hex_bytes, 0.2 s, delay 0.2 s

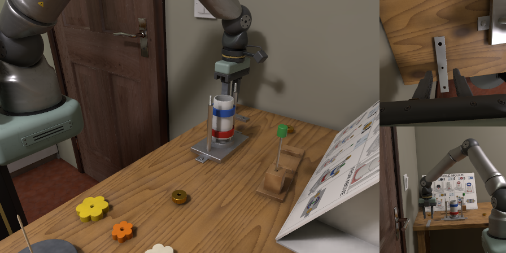R 121 300 756, -1 100 0, -66 -1 -75, 37. Camera 349, 0 46 89, 100 0 0

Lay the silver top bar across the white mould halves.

8007FD8A8800800800A92
